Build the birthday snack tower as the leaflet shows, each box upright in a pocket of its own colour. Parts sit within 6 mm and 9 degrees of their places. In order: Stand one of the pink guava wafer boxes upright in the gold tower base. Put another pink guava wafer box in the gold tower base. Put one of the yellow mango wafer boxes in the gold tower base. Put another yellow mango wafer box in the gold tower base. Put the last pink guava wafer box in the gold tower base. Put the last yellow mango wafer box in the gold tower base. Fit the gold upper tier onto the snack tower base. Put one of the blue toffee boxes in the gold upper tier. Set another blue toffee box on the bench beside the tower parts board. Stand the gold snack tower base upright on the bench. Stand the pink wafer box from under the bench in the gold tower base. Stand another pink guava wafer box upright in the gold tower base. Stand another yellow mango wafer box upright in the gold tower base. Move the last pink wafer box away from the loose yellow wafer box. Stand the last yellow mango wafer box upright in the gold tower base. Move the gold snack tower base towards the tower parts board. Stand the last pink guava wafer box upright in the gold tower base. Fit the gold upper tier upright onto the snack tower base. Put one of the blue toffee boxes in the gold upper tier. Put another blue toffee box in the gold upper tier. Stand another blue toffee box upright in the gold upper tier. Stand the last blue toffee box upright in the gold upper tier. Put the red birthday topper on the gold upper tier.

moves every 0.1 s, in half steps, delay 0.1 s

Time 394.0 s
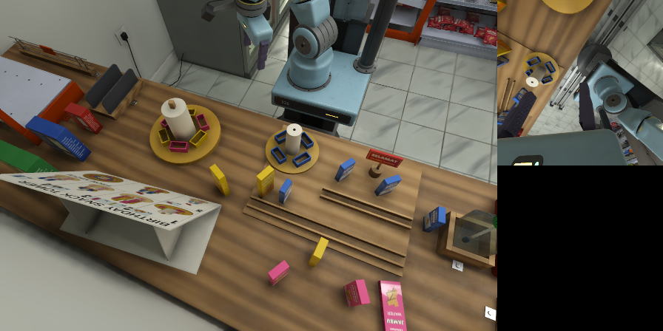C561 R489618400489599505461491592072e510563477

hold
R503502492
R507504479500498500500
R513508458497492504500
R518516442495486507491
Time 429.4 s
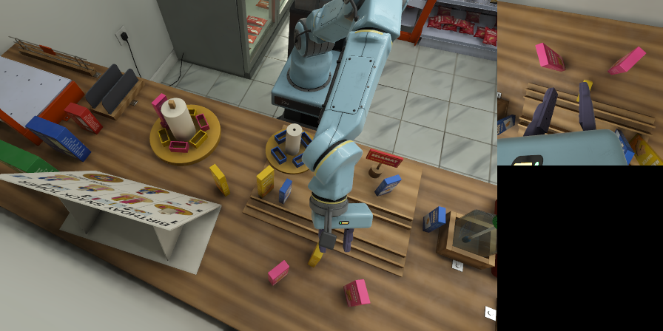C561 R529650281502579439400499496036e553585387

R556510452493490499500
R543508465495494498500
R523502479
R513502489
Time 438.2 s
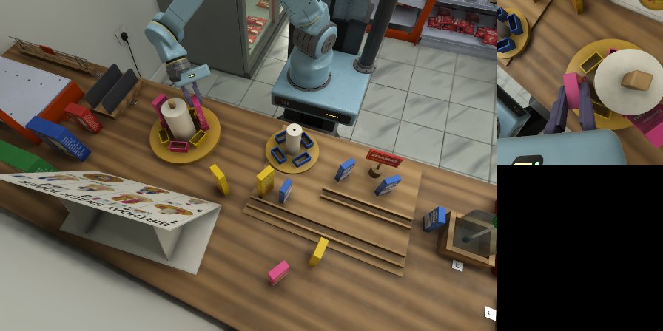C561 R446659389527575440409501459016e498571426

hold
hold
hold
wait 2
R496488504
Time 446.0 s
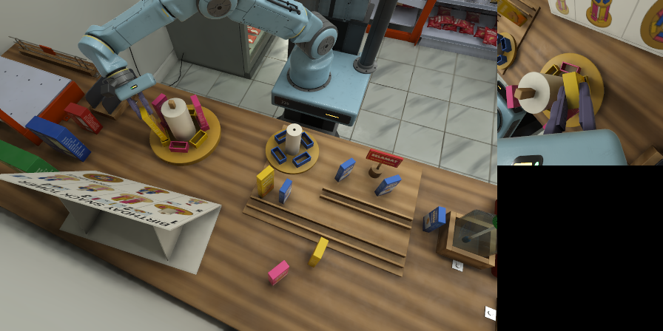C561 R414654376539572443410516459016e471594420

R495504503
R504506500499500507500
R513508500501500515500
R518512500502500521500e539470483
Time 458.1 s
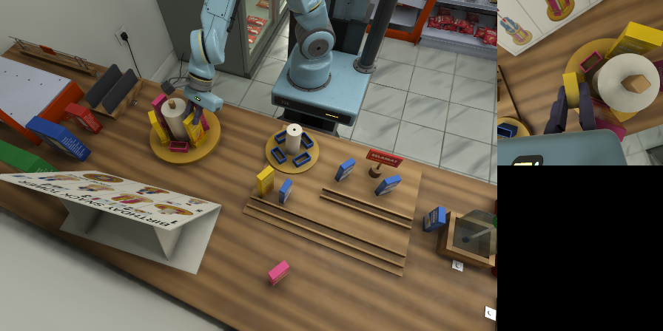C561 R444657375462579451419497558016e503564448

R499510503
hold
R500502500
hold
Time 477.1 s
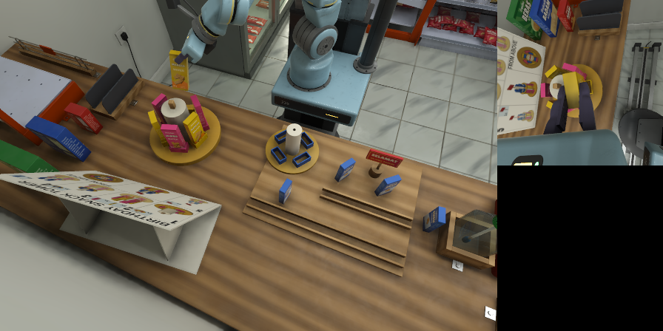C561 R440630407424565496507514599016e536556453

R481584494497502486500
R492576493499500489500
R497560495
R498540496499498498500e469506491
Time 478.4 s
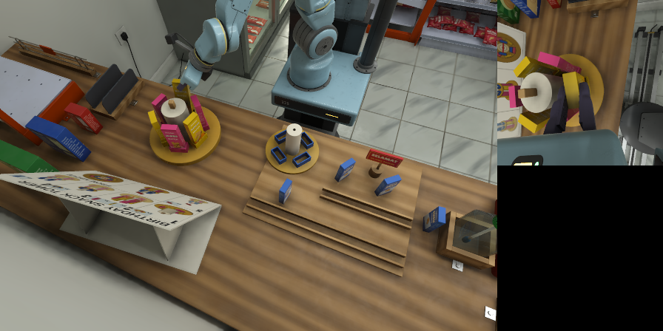C561 R436653405431572495509515598016e518559445

R504506503
R504504504
R504502503502502499500
R498504496507502496500
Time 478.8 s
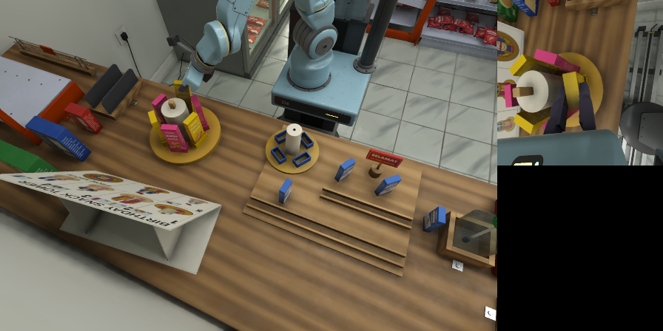C561 R437655406431572495509515598016e517560444

R495508489513500494500
R490514485515500490500
R490518485517500489500
R492516488513500491500
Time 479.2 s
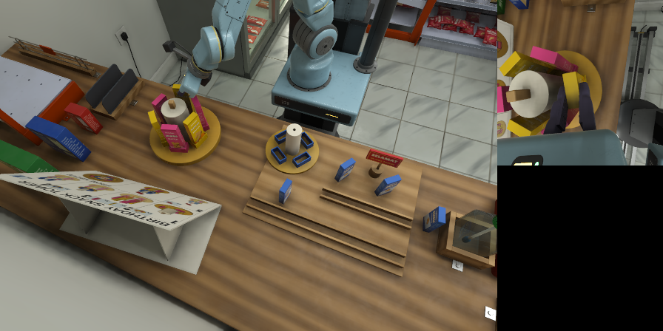C561 R436657403435576503510505599016e514561442

R496512491508500494500
R498508496
hold
hold
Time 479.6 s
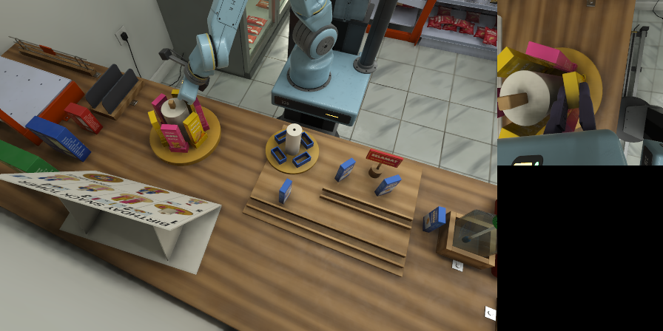C561 R435659402438578507510499599016e509563439

hold
R500502500500500500510
R500500500500500500507
R500500500
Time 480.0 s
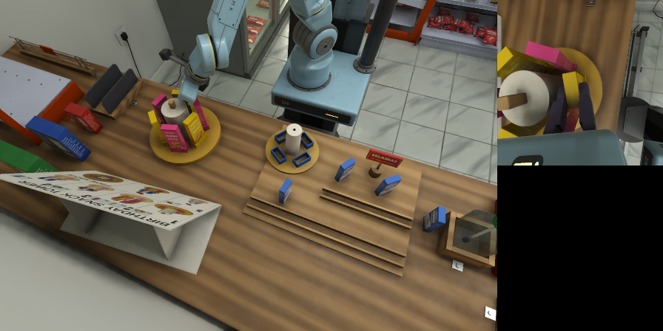C561 R435660402438578507510499599020e509563439

hold
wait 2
R505490502
R513478503
R521466501
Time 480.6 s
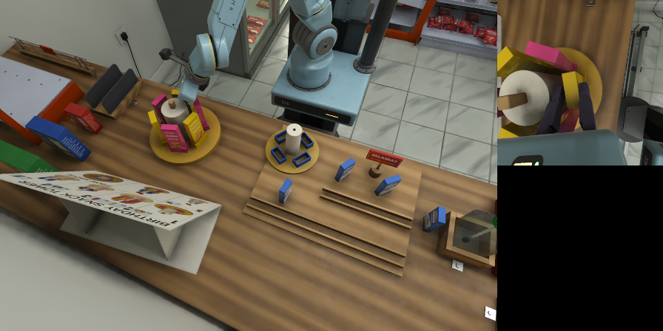C561 R435659402438578507510499599023e510562439

R526462498
R538468492500498500500
R550482484500496500537
R570492474501490497500
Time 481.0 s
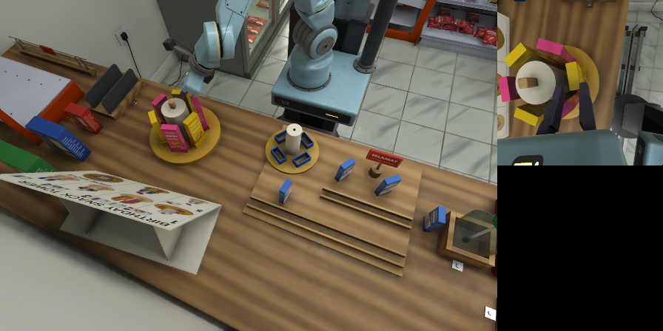C561 R441651401438578506510500600023e518560443

R582498468501484497500
R592500465499478498500
R593502463499476498500
R593504463499476498500
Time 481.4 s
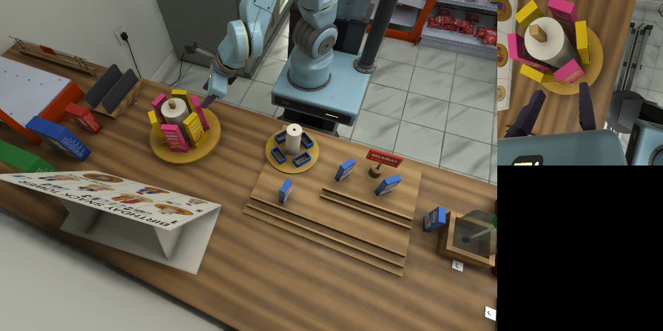C561 R458650395438579499498499600060e527557445

R592506461501474497500
R592506461501474497500
R592504461501476497500
R594502464499476498500
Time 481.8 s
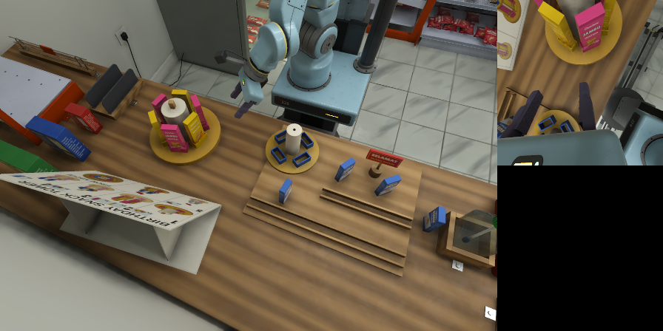C561 R479651386441579488479500598060e535556448

R593502467499474498500
R595502471501474497500
R593504472501476497500
R588506474501480497500
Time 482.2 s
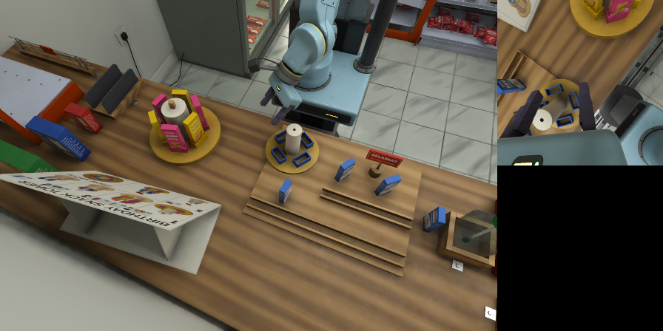C561 R500652379445580477460500592060e541556451

R582506477499482498500
R561504483499490498500
R541502488
R523502493
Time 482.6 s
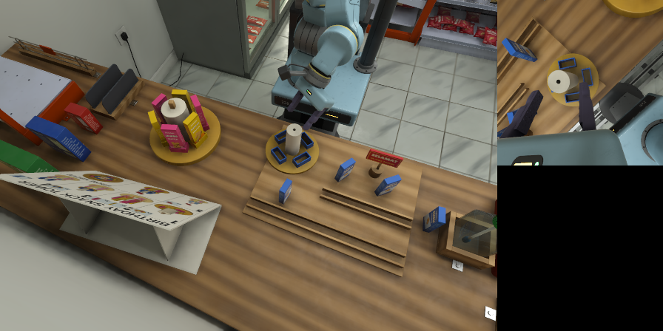C561 R517653375449581470449500586060e542556450

R513502496500498500500
hold
hold
R500500500
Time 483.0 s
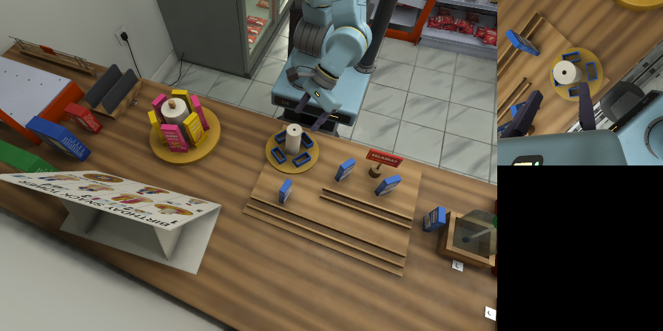C561 R520653373449581470449500586060e542556449

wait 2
R496508496
R489518492
R483530488
R480536487502502499500
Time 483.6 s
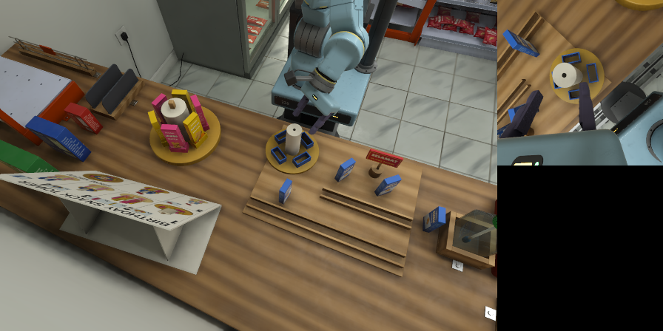C561 R519656372449581470449500586060e540556447

R479538486
R481536485
R488528488e470510466
R493518490
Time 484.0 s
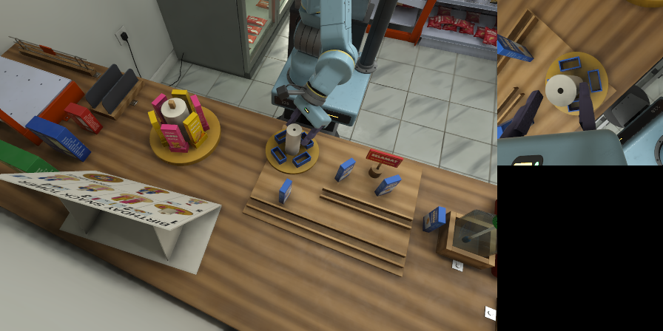C561 R515664369449581471450499586060e533558436

R496510493
R500504496
hold
hold
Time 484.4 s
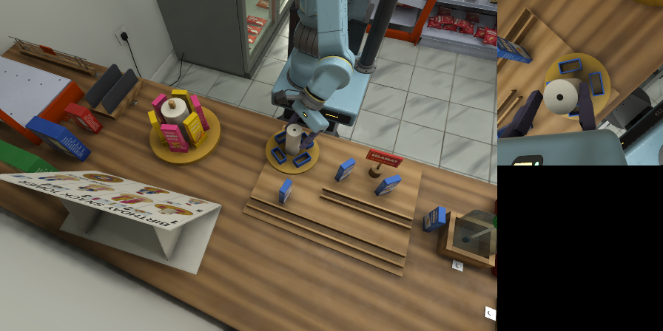C561 R514665368449581471450500586060e530560433

R500500500500498500460
R500500500500500500460
R500500500500500500460
R500500500500500500460
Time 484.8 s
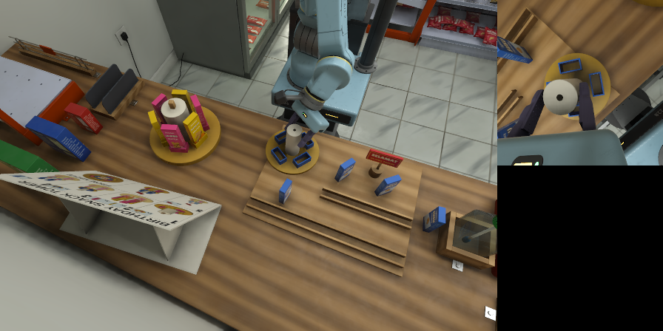C561 R514665368449581471449500586047e530560433

R500500500500500500460
R500500500500500500490
R500500500500500500490
R500500500500500500490
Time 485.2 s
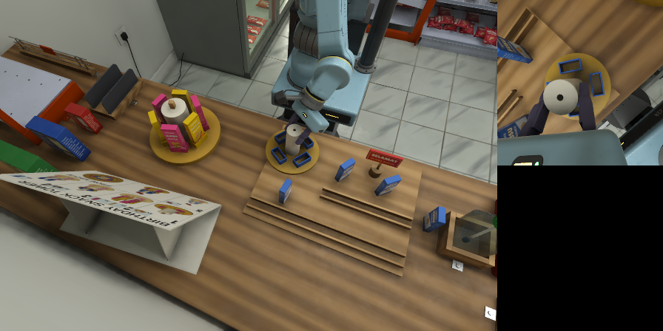C561 R514665368450581471449500586041e530560433

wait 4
R500488500
R500474500
R498458501
R489446501500502500500
